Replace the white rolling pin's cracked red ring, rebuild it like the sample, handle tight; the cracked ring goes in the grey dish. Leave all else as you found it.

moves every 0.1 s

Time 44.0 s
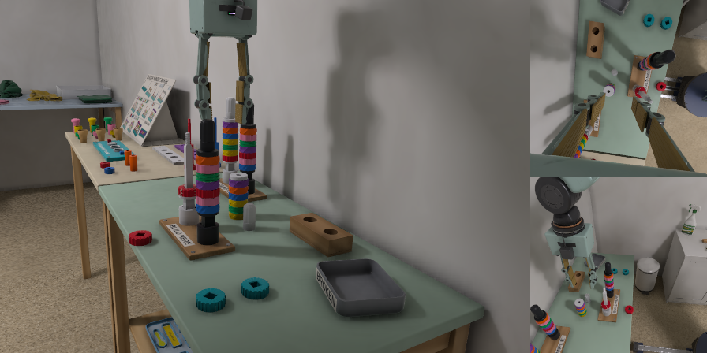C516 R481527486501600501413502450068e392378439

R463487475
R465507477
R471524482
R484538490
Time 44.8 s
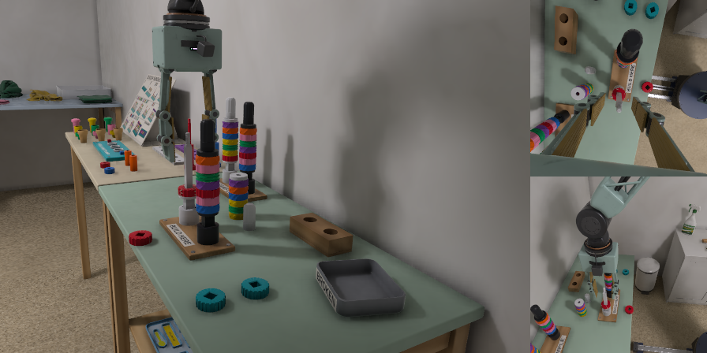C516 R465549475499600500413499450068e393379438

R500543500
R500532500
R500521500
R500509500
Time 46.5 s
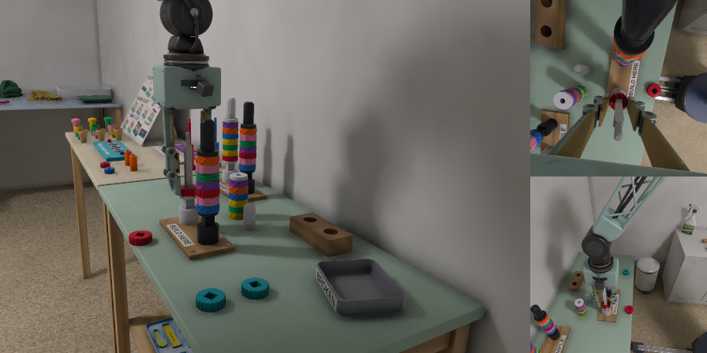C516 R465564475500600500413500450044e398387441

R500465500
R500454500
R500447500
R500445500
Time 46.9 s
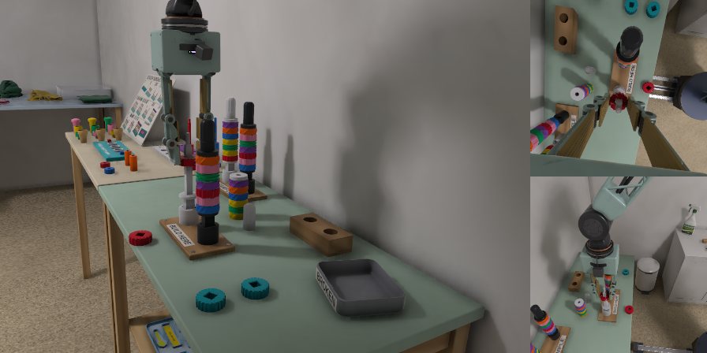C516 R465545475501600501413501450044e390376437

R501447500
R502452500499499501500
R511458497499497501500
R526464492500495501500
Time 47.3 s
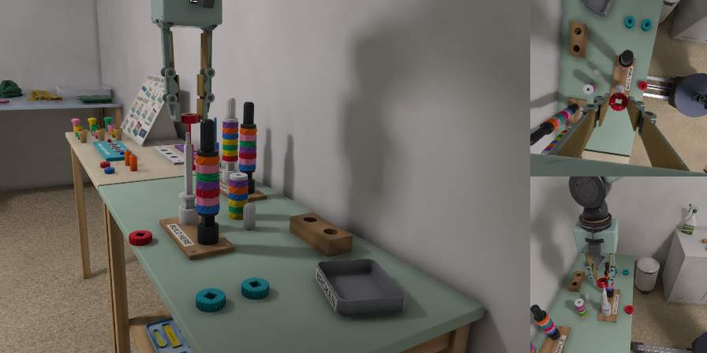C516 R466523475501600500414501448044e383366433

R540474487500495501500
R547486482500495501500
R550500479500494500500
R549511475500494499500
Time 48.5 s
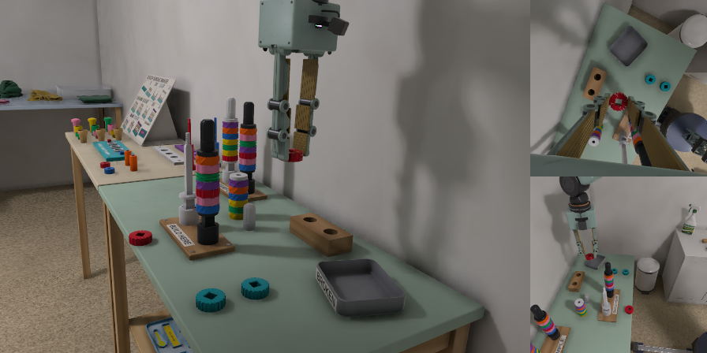C516 R518537442498600501431499428044e417401415

R531534466499494498500
R531533466500494498500
R531534465500494498500
R530533464500494498500
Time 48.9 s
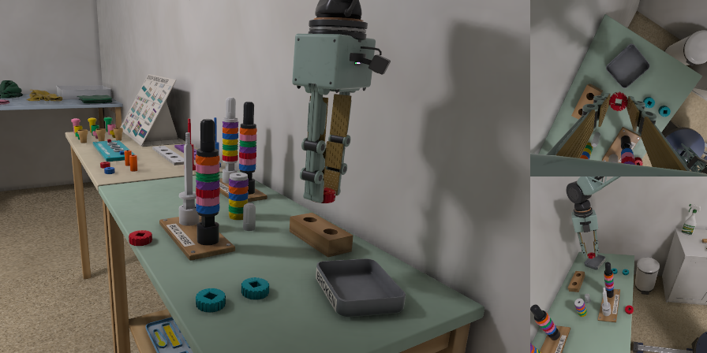C516 R532551427498600500438499422044e427418407

R530533465500494498500
R529532465499495498500
R525529469499496498500
R518522477500496498500
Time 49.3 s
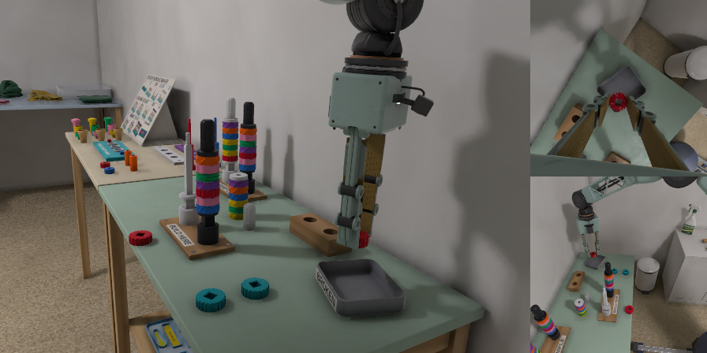C516 R544564413498600500444499417044e435438399

R511514486
R505507494499499498500
hold
hold
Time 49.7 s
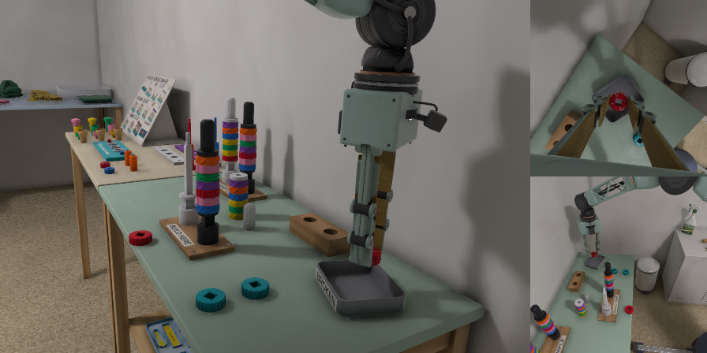C516 R546568409500600500446500416044e437442397

hold
R497512502
R496523503500499500500
R497532502
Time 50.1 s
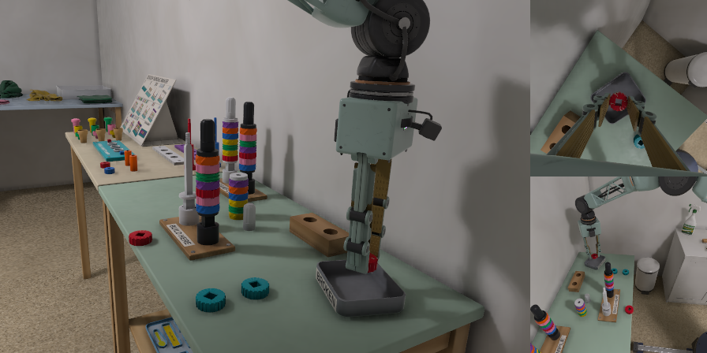C516 R546571410500600500447500415044e437444398

R498530501
R500523500
R500513500
R500505500
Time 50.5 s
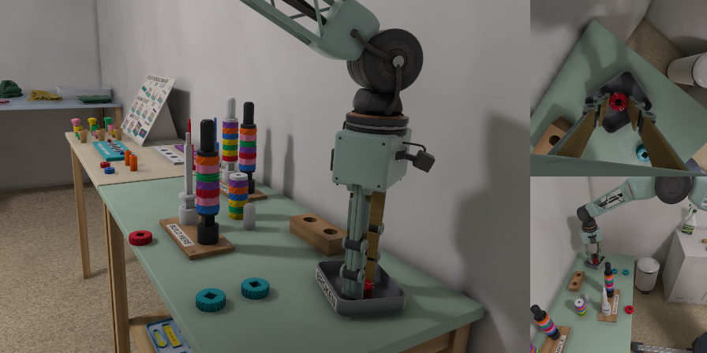C516 R545583410500600500447500415044e438450398

hold
hold
R500501500500500500512
hold
hold
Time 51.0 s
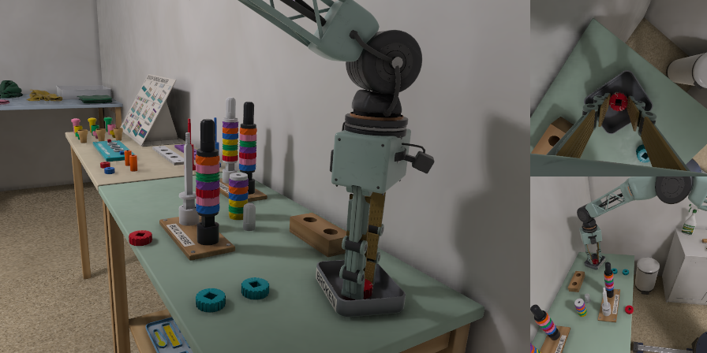C516 R545583410500600500447500415046e438450398

hold
hold
hold
R500493500
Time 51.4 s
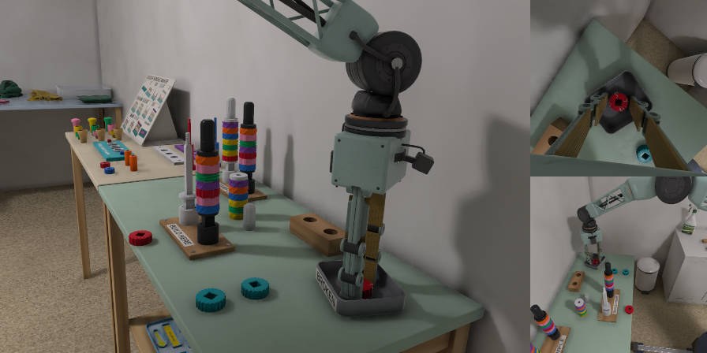C516 R545583410500600500447500415056e438450398

R500480500
R494469500500499500512
R481466502500497500500
R468470504500496500500
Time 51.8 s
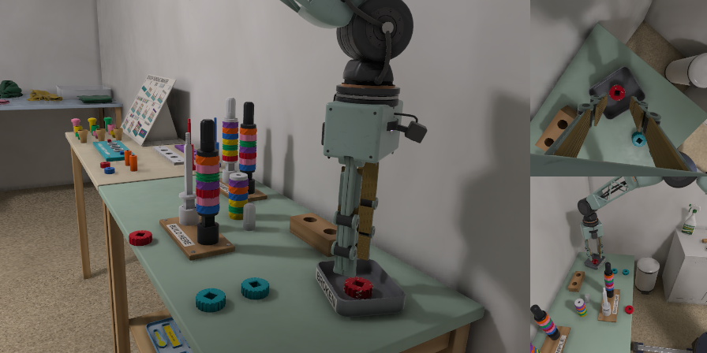C516 R540571411501600500450501414063e435436398

R457477504500495501500
R450486504500495502500
R447491504500495502500
R445494505500495502500
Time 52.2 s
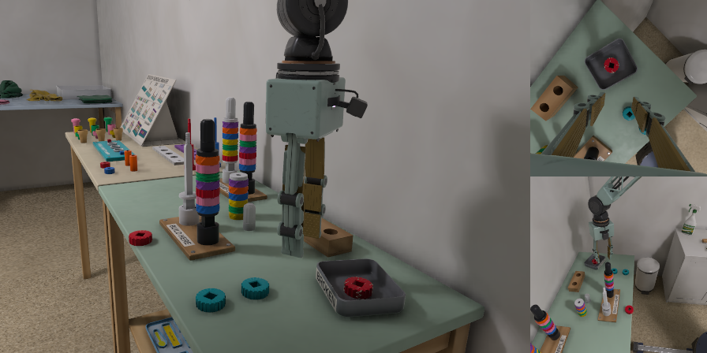C516 R518565413503600500456501410068e425410400

R445497506499495503500
R445500508499494503500
R445502509500494503500
R445503510500495503500
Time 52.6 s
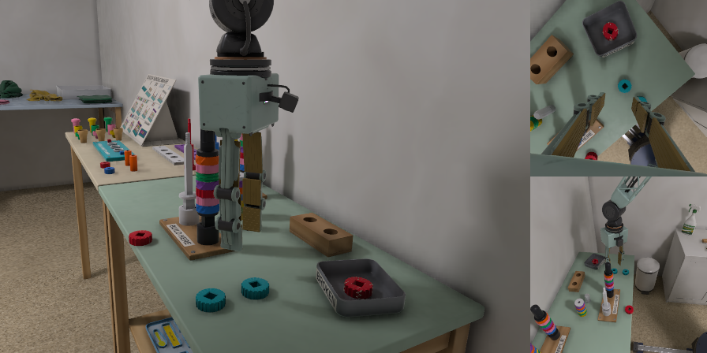C516 R497564416503600500463501407068e415393403

R446504512500495503500
R447506515500495503500
R449507518500495503500
R450507523499494503500
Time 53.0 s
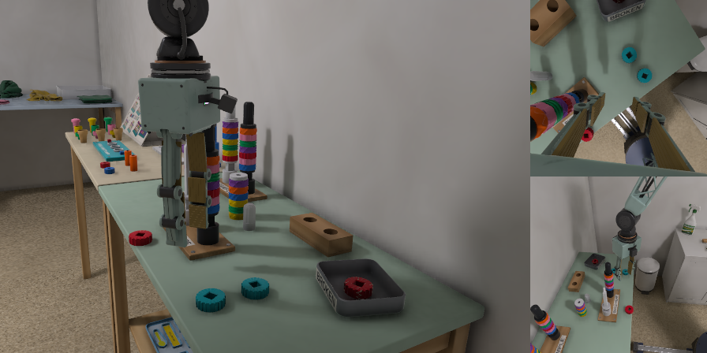C516 R471567423502600500472501404068e407384408

R452507527499494503500
R455508531500495503500
R460508536500495502500
R465506541500495502500
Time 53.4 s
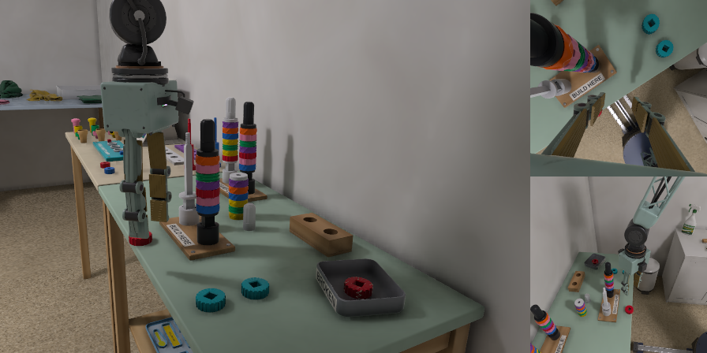C516 R451570438502600499479500402068e401380420

R471506545500495502500
R479506542501495502500
R487505534501496502500
R495503521
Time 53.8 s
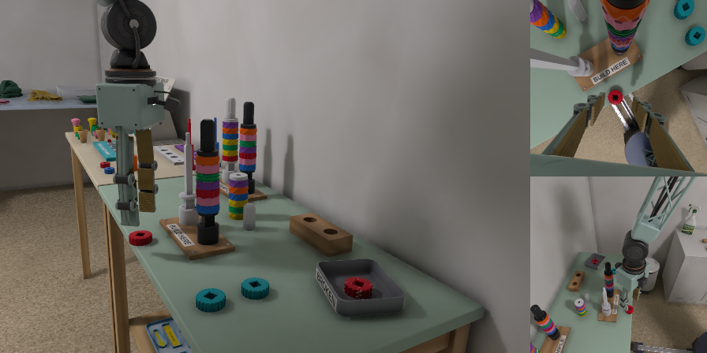C516 R443572454501600499486499401068e397380433

R499502510501499501500
hold
hold
hold
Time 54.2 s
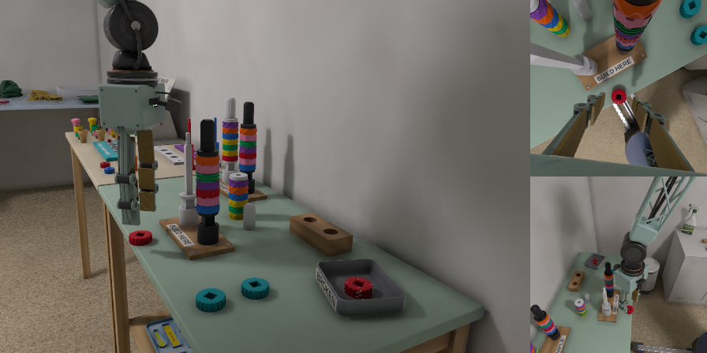C516 R443572455500600499486499401068e397381435

hold
R500507499
R500515498
R501522499500499500500
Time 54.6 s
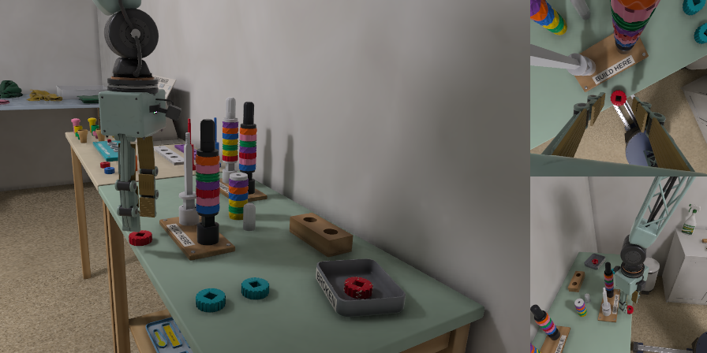C516 R443576455500600500486500401068e398383435

R500523499
R500519500
R500514499
R500507500
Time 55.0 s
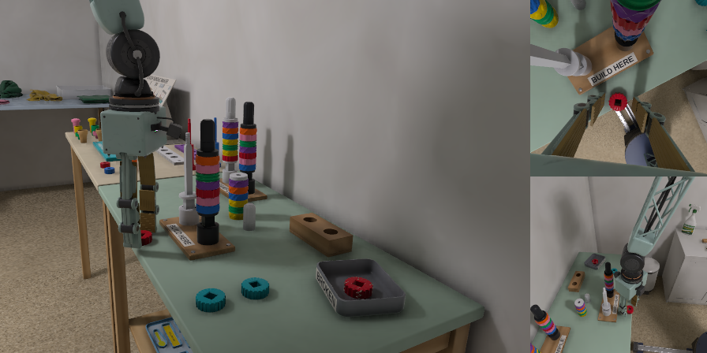C516 R444584455500600499487499401068e403390436

hold
hold
R500500500500499500460
R500500500500499500460
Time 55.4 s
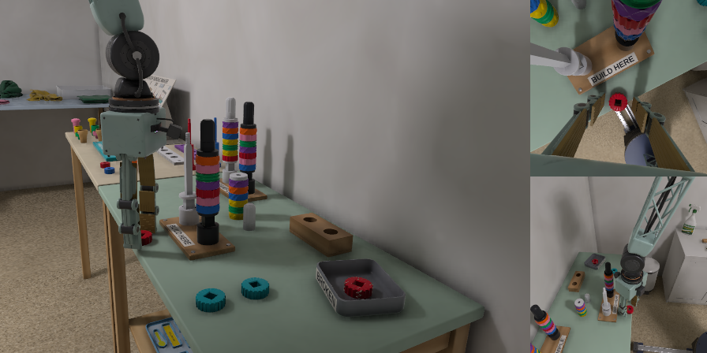C516 R444584455500600500488500401068e403390437

R500500500500500500460
hold
R500500500500500500460
R500500500500500500460
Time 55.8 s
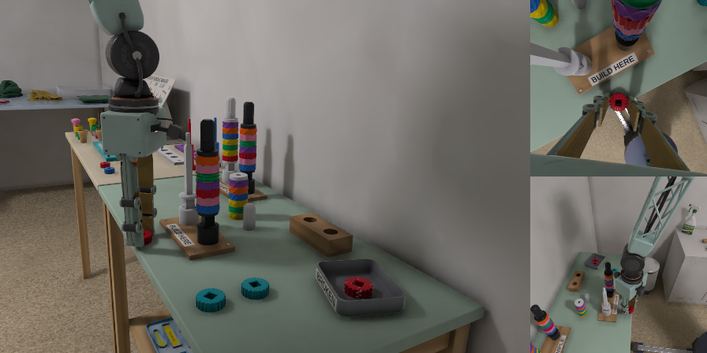C516 R444584455500600500488500401044e403390437

R500500500500500500490
R500500500500500500490
R500500500500500500490
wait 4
R500487500500502500500
R500473500500506500500
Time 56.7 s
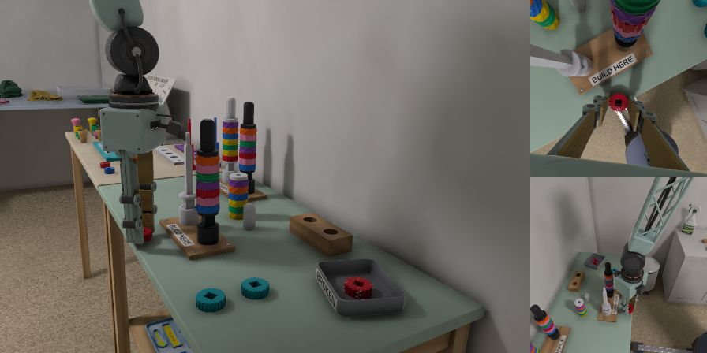C516 R444580455500600500485500401044e402389436

R500459500500511500500
R500453500500515501500
R500449499500518501500
R500449500500518501500
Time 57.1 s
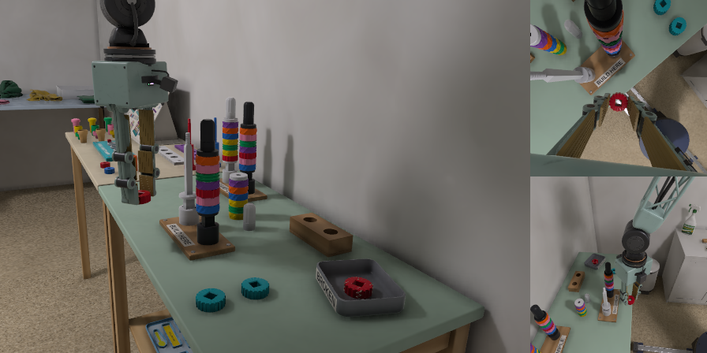C516 R444559455501600500462501407044e392374431

R502451502500517501500
R504453505500517502500
R508453509499518502500
R512453513499518501500
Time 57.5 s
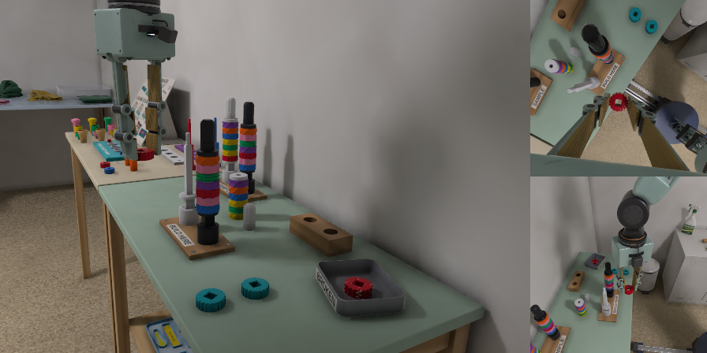C516 R446538458500600500439500421044e381362427

R517458519500518501500
R524466525500518500500
R531481531500518500500
R533495533500517500500
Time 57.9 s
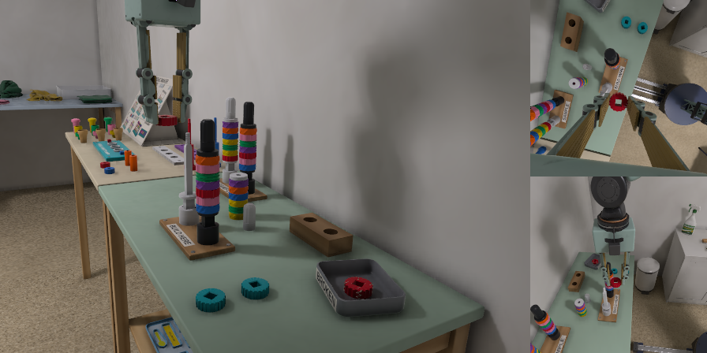C516 R457525469499600499420499440044e378360429

R529506527501514499500
R521508519501510499500
R511505510502505498500
hold
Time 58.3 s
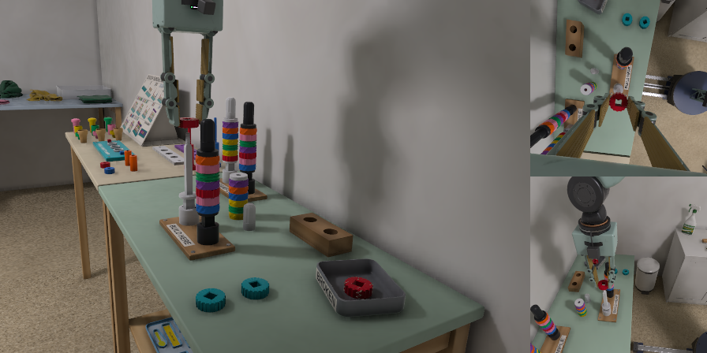C516 R465528475499600499413499451044e384368434

hold
hold
R500509500
R501517500500499500500
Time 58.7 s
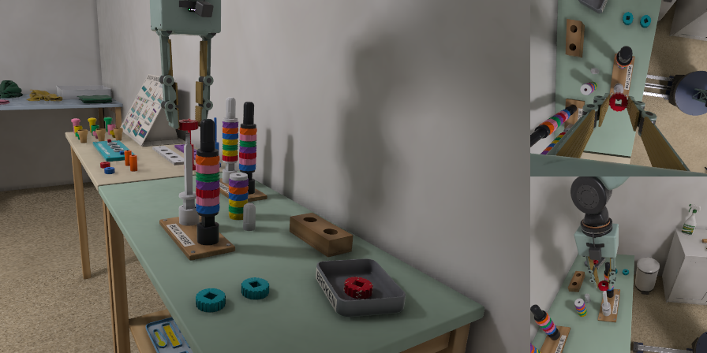C516 R464529475500600500413500451044e384368434

R501523500500499500500
R500523500
R500528500
R500533500
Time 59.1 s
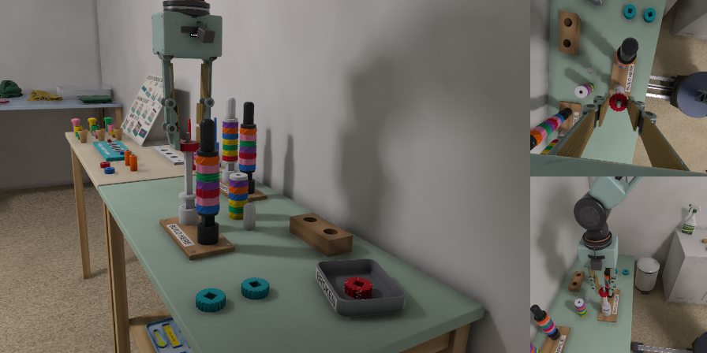C516 R465542475500600500413500450044e389374436

R500541500
R500547500
R500542500
R500530500
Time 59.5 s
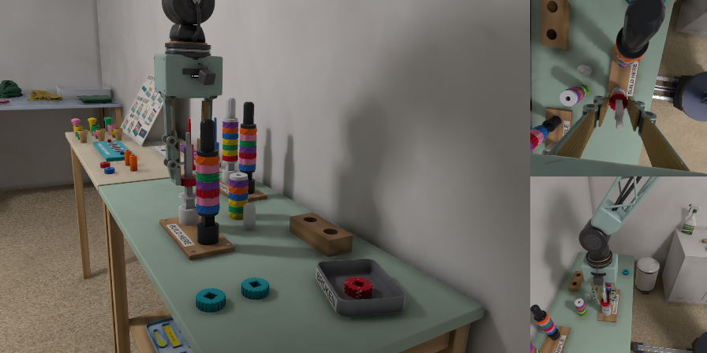C516 R465560475499600500413499450044e397385440

R500519500
R500513500
R500506500
hold
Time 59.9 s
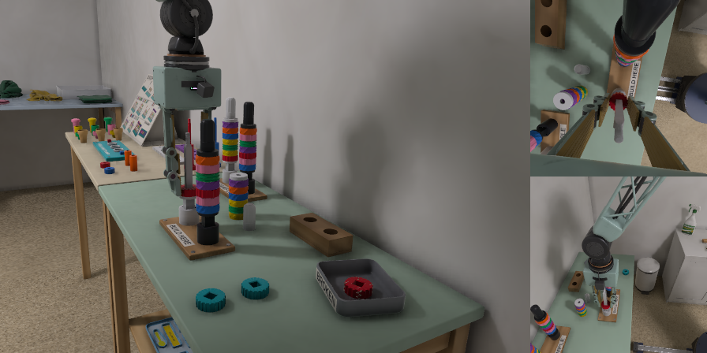C516 R465565475500600500413500450044e399388441

hold
R500501500500500500524
hold
hold
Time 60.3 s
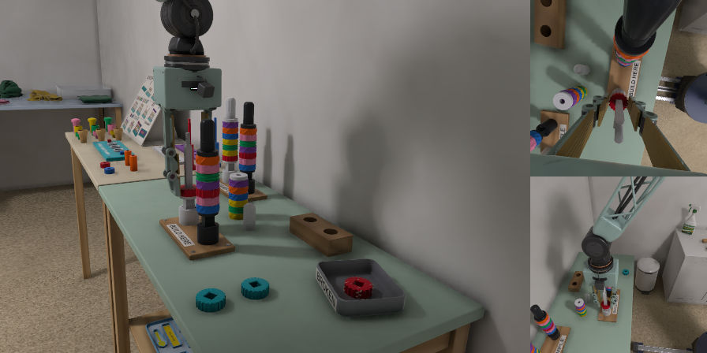C516 R465565475500600500413500450053e399388441

hold
hold
hold
R500493500
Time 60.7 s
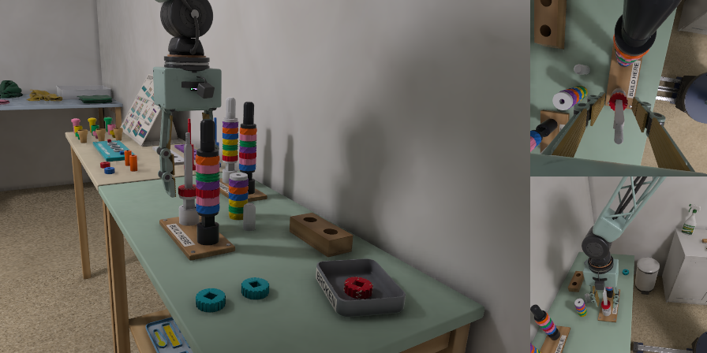C516 R465565475500600500413500450068e399388441

R500481500
R500467500
R500456500
R500450500
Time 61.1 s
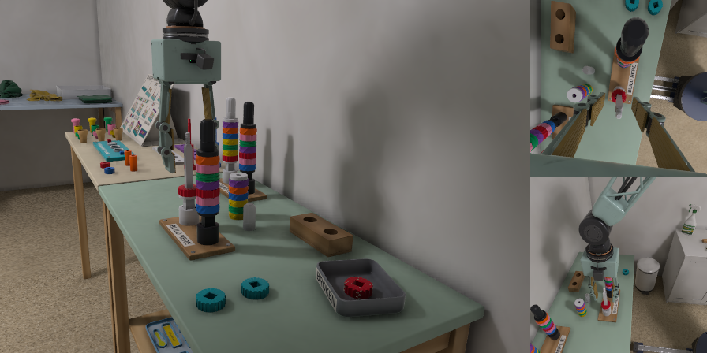C516 R465549475501600500413501450068e394380439

R500448500
R501452501
R503457502
R512465508
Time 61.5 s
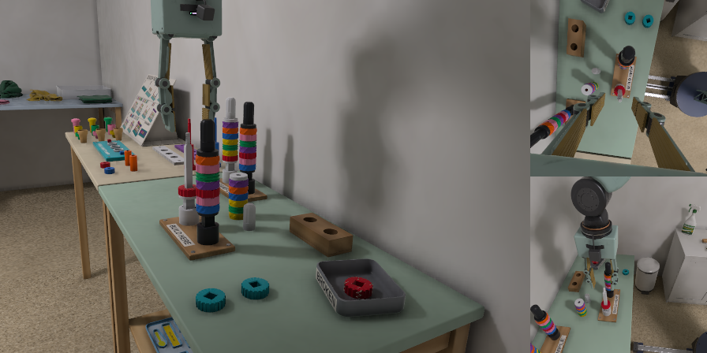C516 R465530476501600501413501450068e385369434

R525473517
R535489524
R538509526
R535527525
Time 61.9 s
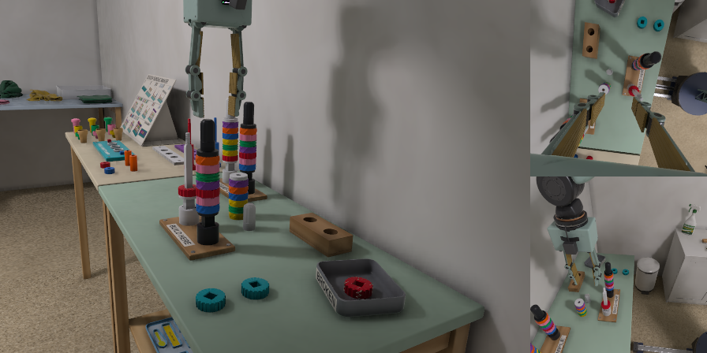C516 R480526486499600500413499450068e391377438

R530538522
R523545518
R517549514
R511545509
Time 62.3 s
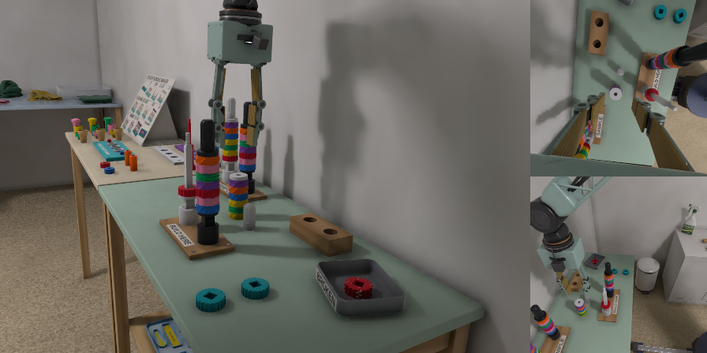C516 R490544493498600499414498450068e402395446

R506535505
R503522502
R501510500
hold
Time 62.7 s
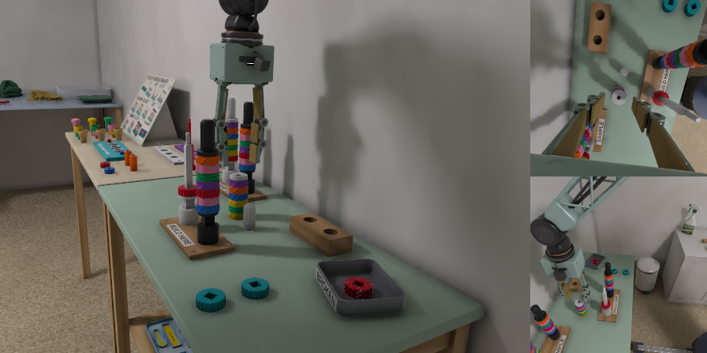C516 R491552494499600500413499450069e405402448

hold
hold
R500513500
R500526500
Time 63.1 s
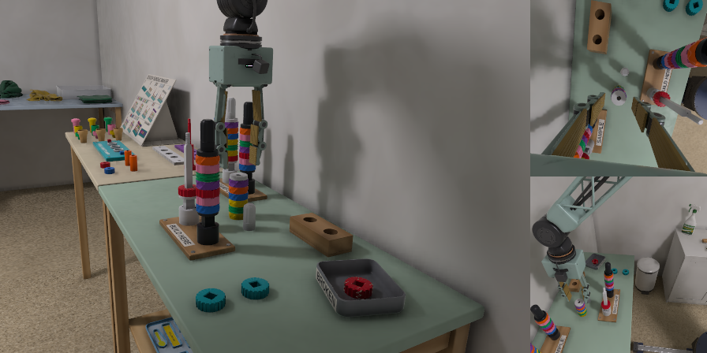C516 R491556494500600500413500450068e405402448

R500540500
R500546500
R500549500
R500546500
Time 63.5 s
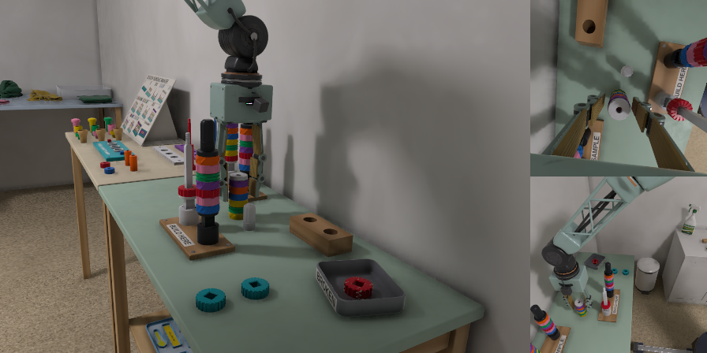C516 R491576494499600500413499450068e411414451

R500534500
R500522500
R500510500
hold
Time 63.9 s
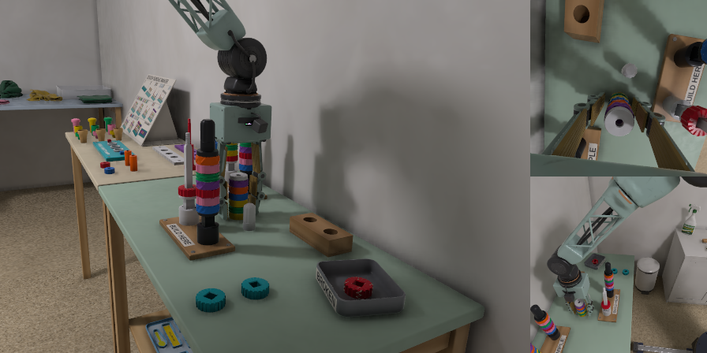C516 R491584494500600500413500450068e413421452

R500500500
R499500500500500500460
R500500500500500500460
R500499500500500500460
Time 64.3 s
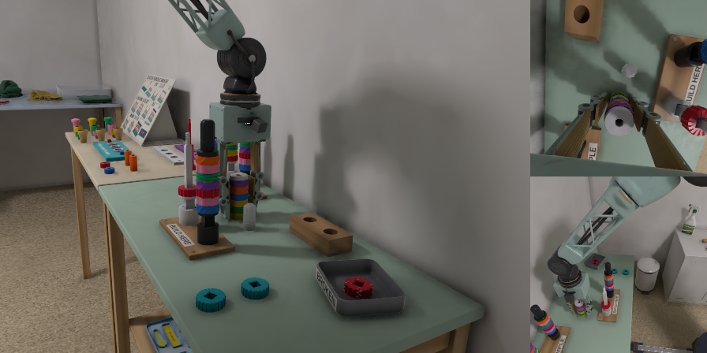C516 R491584494500600500413500450050e413421452

R500500500500500500460
R500500500500500500460
R500500500500500500490
R500500500500500500490
R500500500500500500490
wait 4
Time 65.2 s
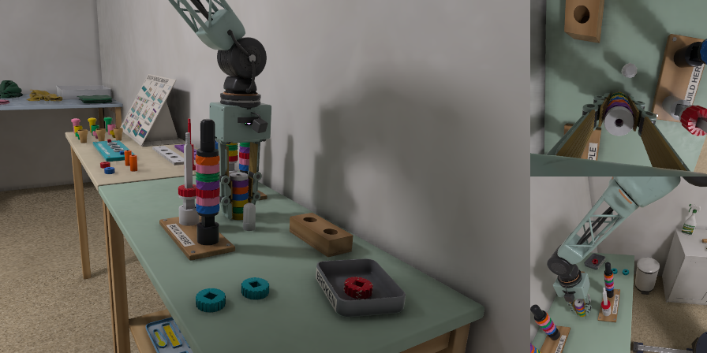C516 R491584494500600500413500450044e413421452

R500490500
R500478500
R499464499
R498456499
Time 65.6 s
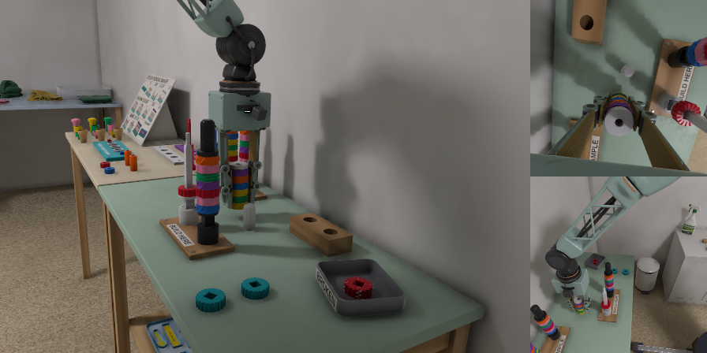C516 R490575494500600500413501450044e411414451

R497449498
R495446496
R493447494
R491446492
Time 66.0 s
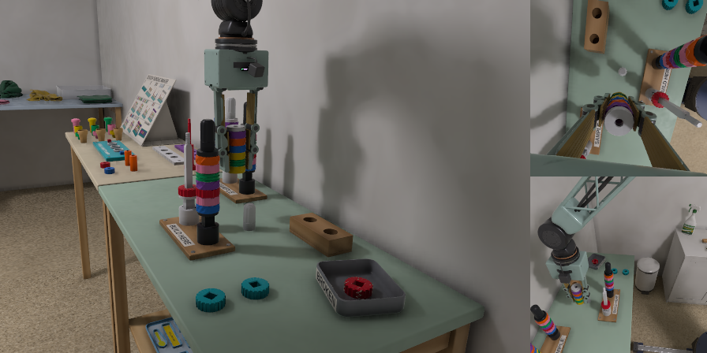C516 R488552492501600501413501450044e403398446

R488448489
R484451485
R477458481
R470468477
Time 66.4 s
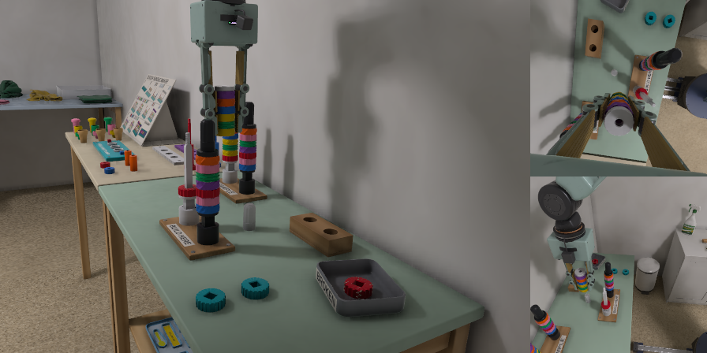C516 R483533487501600501413502450044e394380440

R465482477
R465493478
R472501484
R481504490
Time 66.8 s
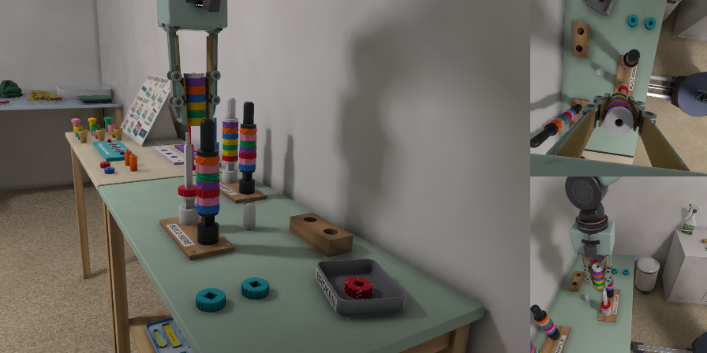C516 R467527477502600501413502450044e384368434

R491504496
hold
R500501500
hold
